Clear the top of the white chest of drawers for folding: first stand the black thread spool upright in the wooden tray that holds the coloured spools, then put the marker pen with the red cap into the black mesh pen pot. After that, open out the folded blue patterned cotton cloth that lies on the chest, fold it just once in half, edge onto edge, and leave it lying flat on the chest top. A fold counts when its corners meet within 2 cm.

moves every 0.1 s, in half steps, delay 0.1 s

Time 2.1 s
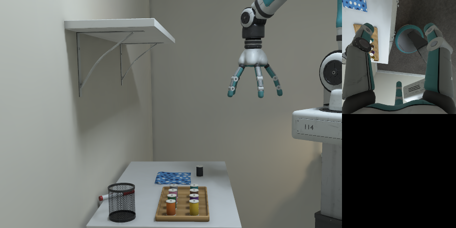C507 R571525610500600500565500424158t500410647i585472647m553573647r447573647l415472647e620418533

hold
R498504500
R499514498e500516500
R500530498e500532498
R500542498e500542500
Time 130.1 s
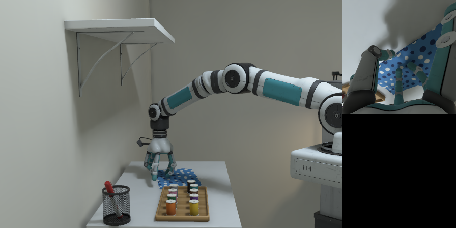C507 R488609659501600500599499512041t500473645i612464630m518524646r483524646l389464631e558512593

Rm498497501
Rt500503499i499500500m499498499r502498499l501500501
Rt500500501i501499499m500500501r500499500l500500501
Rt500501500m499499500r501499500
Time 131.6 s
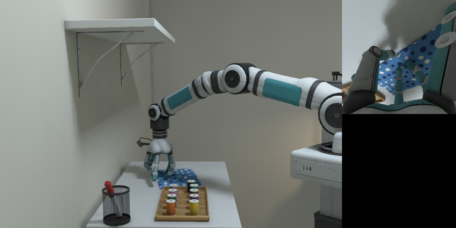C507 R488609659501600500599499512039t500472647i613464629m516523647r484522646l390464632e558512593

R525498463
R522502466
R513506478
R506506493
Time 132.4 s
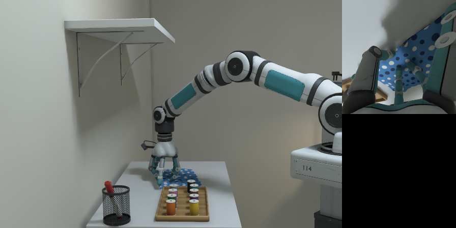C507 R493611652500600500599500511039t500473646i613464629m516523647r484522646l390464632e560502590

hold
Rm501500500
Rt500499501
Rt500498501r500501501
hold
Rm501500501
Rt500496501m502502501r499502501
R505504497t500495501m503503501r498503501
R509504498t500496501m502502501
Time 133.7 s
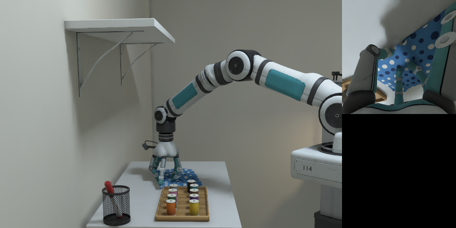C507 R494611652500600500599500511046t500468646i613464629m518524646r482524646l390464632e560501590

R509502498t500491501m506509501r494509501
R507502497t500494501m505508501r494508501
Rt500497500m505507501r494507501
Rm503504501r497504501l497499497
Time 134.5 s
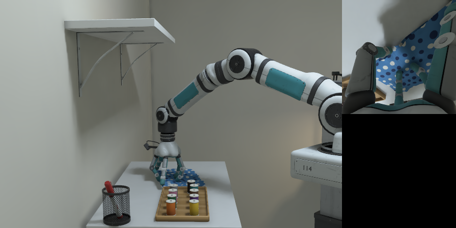C507 R496611652500600500599500511058t500464646i612463630m522531646r478531646l389464631e561500590

Rt500509497i496502503m495493498r505493498l502501502
Rt500513495i494502505m493490497r507491497l503501503
R502500499t500507498i497501503m496494499r504494499
R504500499t500497501i501500499m501501501r499501501l499500499
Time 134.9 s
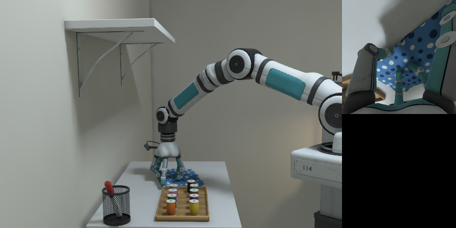C507 R496612652500600500599500511046t500470644i609464632m519526644r481526644l391465633e561501590

R506498499t500487504i505499496m507509503r493509503l496499496
R507498497t500492504m505506503r496506503
R507500497t500491503m506509503r494508503
R509502498t500494502r496506502l498499498
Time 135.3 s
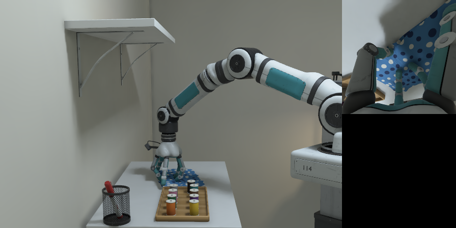C507 R497611652500600500599500511053t500465645i612464630m520527645r480528645l389464631e561500590

R508502500t500490501m507510501r493510501
R508502500t500486501m509513501r491513501
Rt500486501m509514501r491514501
Rt500492500m508511501r492511501
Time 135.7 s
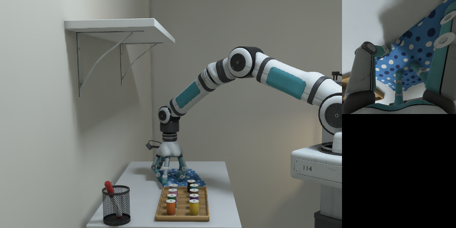C507 R498611653500600500599500512068t500457647i613463629m524534646r475534646l387463629e562499590

R503504497t500501499m507508500
Rt500504499
Rt500504500m504503501
Rm503500501r496502501
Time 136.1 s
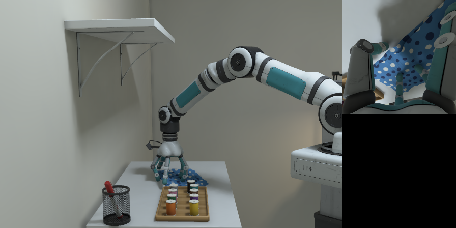C507 R498611653501600500599499511084t500451647i613463629m529543646r472541646l387463629e562499590

Rm501498501r496501501
Rt500501500m501497501r497500501
Rm500497501r497499501
R501502496m500496500r498498501
R501496496m499495500
R503488497r499498500
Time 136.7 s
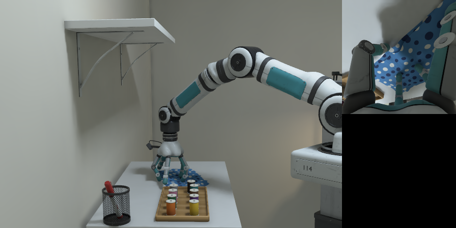C507 R499611653501600500599499511081t500454647i613463629m529540647r471540647l387463629e562499590

R512486494500496502500m498497500r500498500
R522490495500492500500r502498500
R526496494500490498500r503498500
R521500497500492498500m499500500
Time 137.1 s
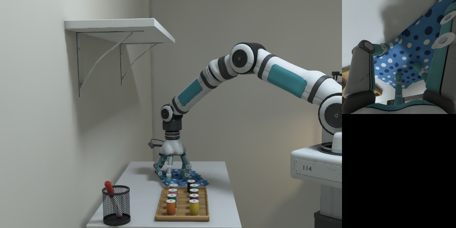C507 R501610652501600500599499515078t500454647i613463629m528537647r471538647l387463629e563496590

R513502497
R504502499500498500500
hold
hold
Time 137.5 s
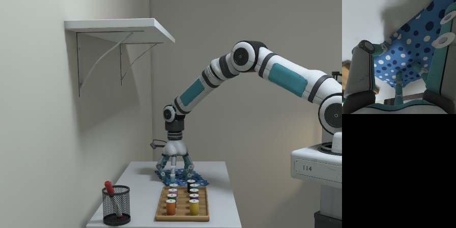C507 R503610652501600500598499519076t500454647i613463629m528537647r472537647l387463629e564495590

R500498498
R495498497
R488500497
R490502498
R496504499
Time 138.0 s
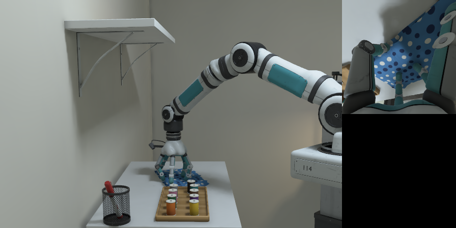C507 R502610652501600500598499519076t500454647i613463629m527537647r473537647l387463629e564496590

R502504499
R506504499
R506502499
R506504499t500499500m500501500r500501500
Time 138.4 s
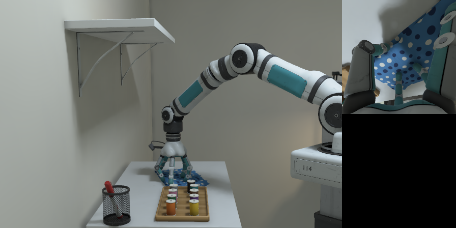C507 R502611652501600500598499519076t500454647i613463629m527537647r473537647l387463629e563496590

R506504499t500498500m501503500r499503500
R508504500m501502500
R510504500t500495500m503505500r497506500
R511504498t500498500m502503500r498504500
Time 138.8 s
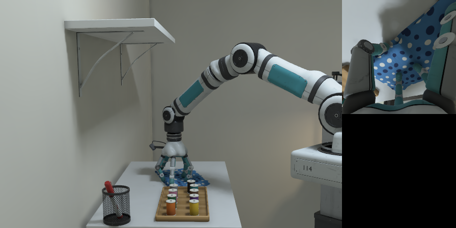C507 R503611652501600500598499519078t500452647i613463629m527538647r472538647l387463629e564496590

R511504498t500495500m504506500r496507500
R511504498t500497500r497505500
R511504498t500493500m505508500r495508500
R509504498t500493500m506508500r494508500
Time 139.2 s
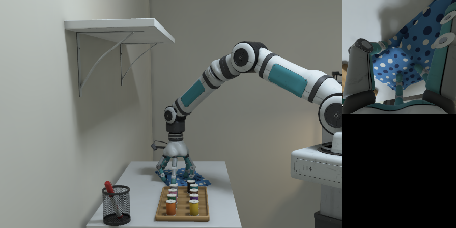C507 R504611652501600500598499519087t500448646i613463629m529541646r470542646l387463629e564495590

hold
Rt500495500m505505500r495505500
hold
Rt500503500m499497500r501497500l501500501
Rt500510500i497501503m495492500r505492500l505502504
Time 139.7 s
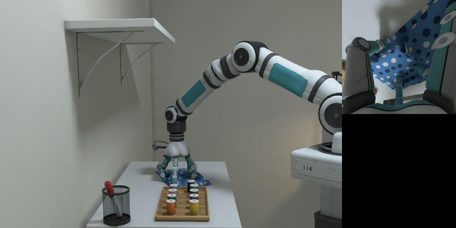C507 R505611653501600500598499518099t500444646i613463629m533547646r466548646l387463629e565495590

Rt500515498i494502505m492488499r508487499l506502505
Rt500514498i494502506m492489499r508489499l506502505
R502502499i494502505l506502505
Rt500503500i494502505m497495500r503496500l506502505
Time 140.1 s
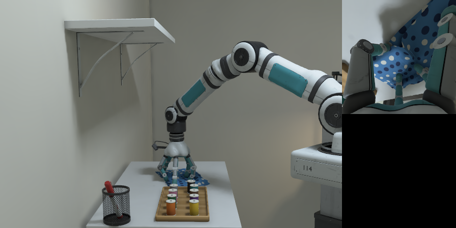C507 R505612653501600500598499518076t500456645i608465633m528538646r472538646l392465633e565495590

Rt500501501i494502505l506502504
Ri494502504l506502504
Rt500500501i499500500l505502503
Rt500499501i503499498m500500501r500500501l501500501
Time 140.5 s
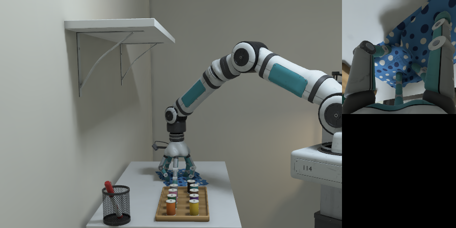C507 R505612653501600500598499519067t500460645i602467639m525534645r475535645l399467639e565495590

Ri502499498l497499498
R501502496i502499498l495498496
Ri502499498l494498496
Ri505499497l494498496
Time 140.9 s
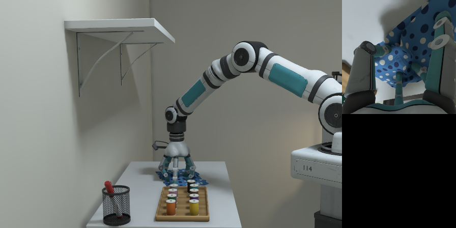C507 R505611653501600500598499518067t500459646i602467638m525534646r475535646l399467638e565495590

Ri505499496l495498496
R499502496500502500500i504499497l497499497
R495502495500506500500l497499498
R489502493500508500500i502499498
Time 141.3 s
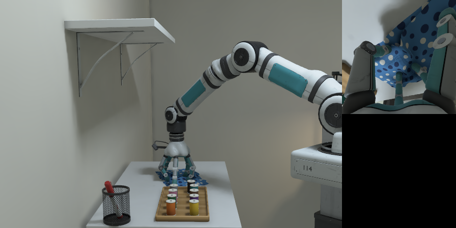C507 R505611653501600500598499518068t500459646i607465634m525534646r475535646l393465634e565495590

R481502494500514500500
R475502492500518500500t500499501i501499499l499500499
R473502492500520500500
R474502490500522500500
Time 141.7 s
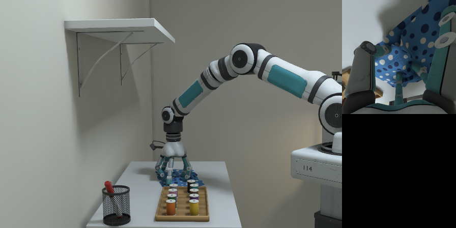C507 R502611652502600500599498510068t500460646i609465632m525534646r475535646l390464632e563497590

R474502490500522500500
R474502490500520500500
R479504493500516500500
R485504494500512500500
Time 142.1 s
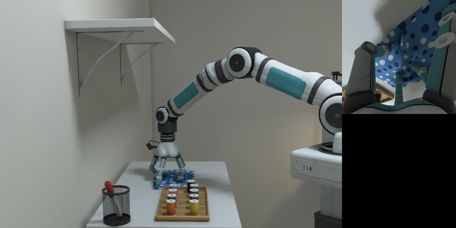C507 R496611650502600500600498493067t500460646i610464632m525534646r475535646l390464631e560500589

hold
hold
R501502496
R501496496t500497500i501500499m500501500r499501500
R499488498t500491501m504506501r496505501l499499499
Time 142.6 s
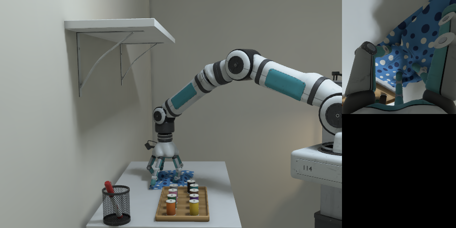C507 R494611650501600500599499488067t500460646i610464632m525534646r475535646l390464631e559501589

R495478503t500485500i502499498m507511500r493510500l498499498
R490472508t500502500i502499498m499498500r501498500
R481474518500496502500t500505500m497495500
R476478525m497496500r504494500l499500499
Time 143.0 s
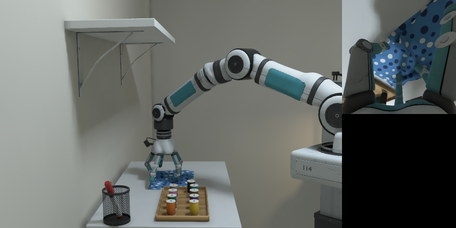C507 R492608651501600500599499488085t500449647i611463630m529541647r470541647l388463630e559501589

R473486529501496502500t500503500m497496500r503496500
R476492525501496502500m499499500r501499500
R481496518t500505499i499501501m497495499r502497499l501501502
R489496510500498500500t500502500i501500500m499499500r501499500l499500500
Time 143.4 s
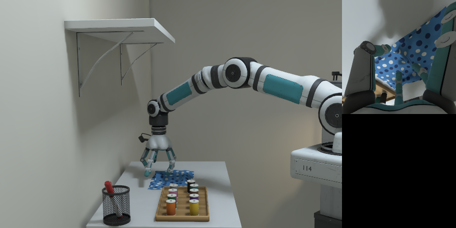C507 R487605657500600500600500491069t500457647i612463629m525534647r475534647l387463629e558509591

R495498503t500503499m498498499r502498499l500500501
Rt500507498i496501503m496494498r504494498l503501503
R502498499t500501500i499500500m500499500r500500501l501500500
Rt500498501i502499498m501501501r500500501
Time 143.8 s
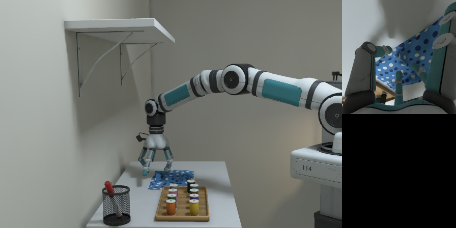C507 R485605658500600500600500492062t500462646i612464630m523532646r477532646l388464630e557513592

Rt500498501i505499496m501501501r499501501
R500502498500500498500t500503500m498497500r502497500l497499497
R500504498t500508500m495494500r504494500
R500508498500500498500t500511500m493491500r506492500
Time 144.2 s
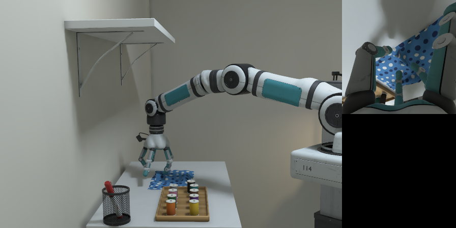C507 R485605658501600500600499492061t500462646i612464630m523531646r477531647l391465633e557513592

R502510499t500503500m499499500r501498500
R502512499t500504499i499500501m497497499r503496499l498499498
R502512499t500501500i500499500m499499500r501499500l497499497
R502512499t500504500m498497500r503496500
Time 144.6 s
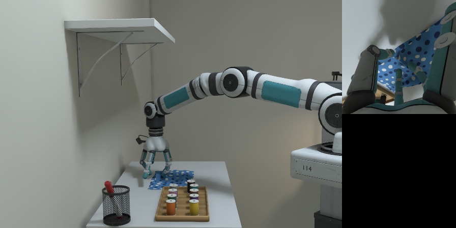C507 R485607658502600500600498492047t500470646i613464629m518525646r481526646l390464632e556515592

R502512499t500503501m498497501
R502510499t500501500m500499500r501499500
R502506499t500505498i499501501m497495498r503496498l499500499
R502502499t500501500i500501500m499499500r501499500l497499497
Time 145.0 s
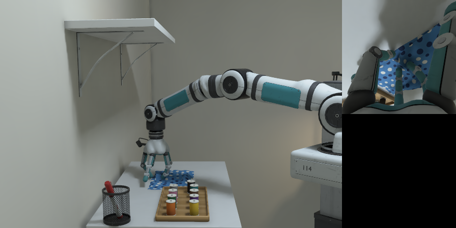C507 R485610658502600500600498492039t500473646i613463629m516523647r483523646l390464632e556517592

R502500499t500502499m498498499r501498499l498499498
Rt500505498i499500501m497496498r503496498l500500499
Rt500511495i496501503m494491496r506492496l503501503
Ri494502505l506502505
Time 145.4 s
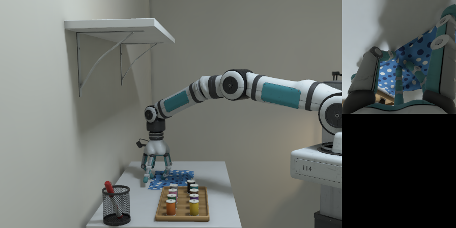C507 R485611658502600500600498492033t500476645i610465632m514520645r485520645l390464632e556517592

Ri493502505l506502505
Rt500500501i494502505m499499500r501499500l506502504
Rt500497503i494502504m501502502r499502502l505502504
Rt500495504i494502504m503504503r498503503l503501502
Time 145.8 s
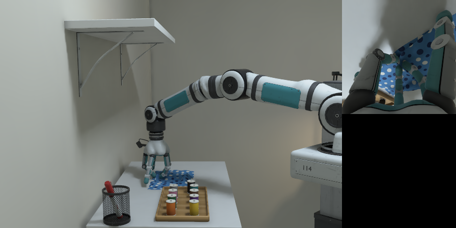C507 R485611658502600500600498492015t500486641i604466637m510513642r490514642l396466637e556517592

R500502498499500498500t500496503i499500501r498503503l502501501
R499504498499500496500t500494503i510497492m503504503r497503503l492497493
R499504498499500496500m502503502l489496491
R500500498500500498500
